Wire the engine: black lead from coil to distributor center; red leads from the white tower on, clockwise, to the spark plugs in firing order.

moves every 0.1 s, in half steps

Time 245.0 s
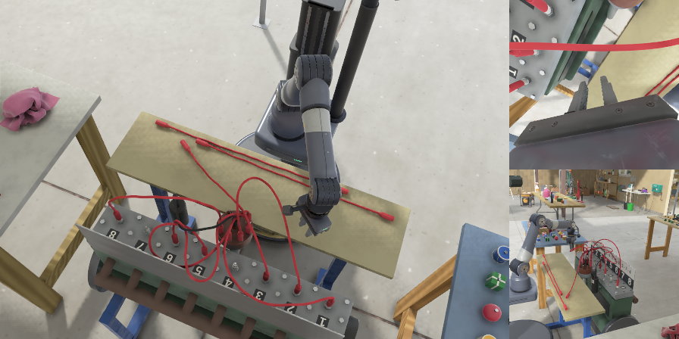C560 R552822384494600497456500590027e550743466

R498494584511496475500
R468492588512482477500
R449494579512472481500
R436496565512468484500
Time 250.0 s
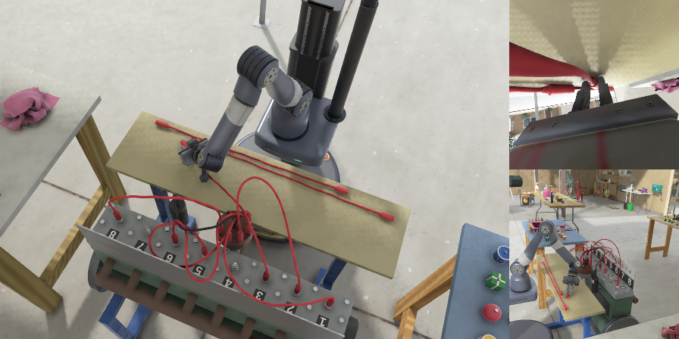C560 R452853474457565562418500443017e512747474

hold
hold
R500492500
R500478500
R504460495495500499500
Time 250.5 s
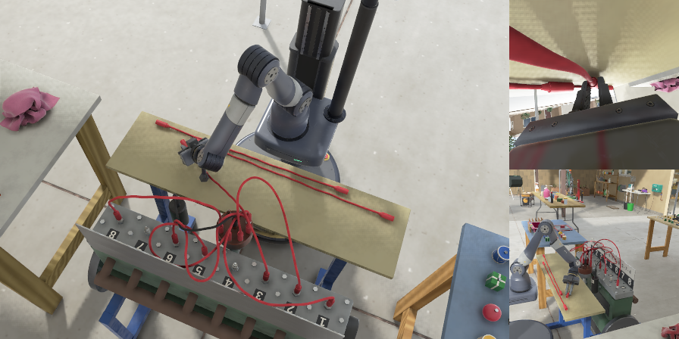C560 R452851473457565562418500443016e513746474

R511440482489500493500
R517432469480498486500
R521434457476496482500
R524442454472496479500
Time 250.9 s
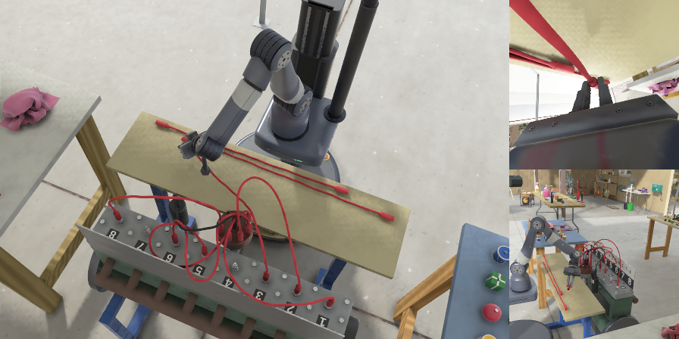C560 R455838467462576552419500441016e522739484

R526446450471494478500
R526450450471494478500
R526452450471496478500
R526456450471496478500
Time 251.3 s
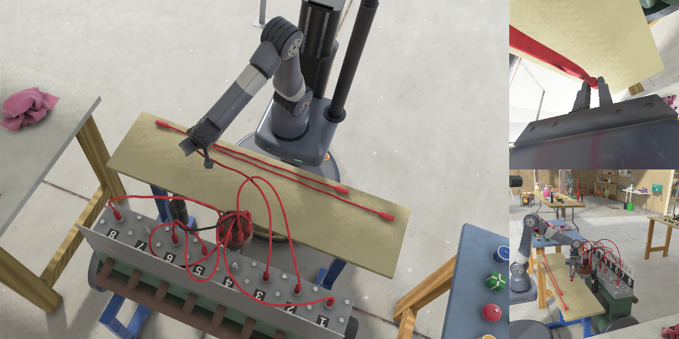C560 R461826456474591532422500438016e529735491

R527462447473496477500
R530468443473496477500
R530478441473496477500
R531486438473496477500
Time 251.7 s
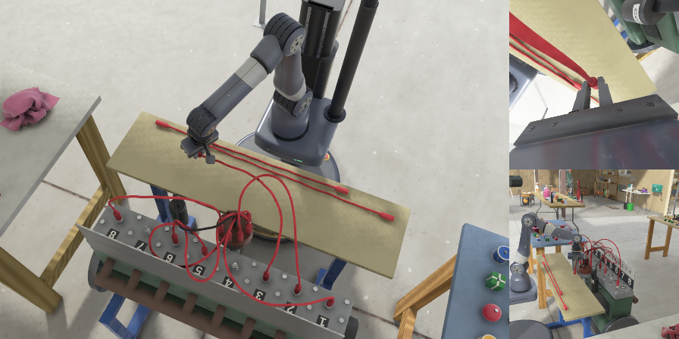C560 R468819444490599512424500435016e530735493

R534494436473494477500
R534498436473494477500
R534500431472496475500
R532502433472496475500
